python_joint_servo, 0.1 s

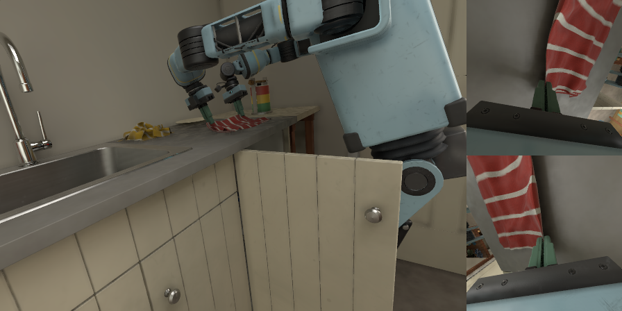R joints 110 24 -105 69 114 -86 -43, 527 -143 945, -31 12 -94, 94 -6 -32, 2. L joints 103 12 -92 57 104 -94 -47, 541 75 949, -32 -9 -94, -95 5 32, 2. Torso joints 466. Base. Camera -70 836 1064, 54 -80 -26, -84 -53 -12
right.servo_j([1.925, 0.411, -1.831, 1.210, 1.994, -1.497, -0.753])
right.gripper.move(0.002)
left.servo_j([1.806, 0.208, -1.600, 1.000, 1.819, -1.643, -0.815])
left.gripper.move(0.002)
torso.move(0.466)
base.move(0.000, 0.000, 0.000)

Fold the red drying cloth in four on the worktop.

right.servo_j([1.921, 0.404, -1.830, 1.195, 1.991, -1.498, -0.761])
right.gripper.move(0.001)
left.servo_j([1.805, 0.201, -1.601, 0.985, 1.813, -1.640, -0.818])
left.gripper.move(0.000)
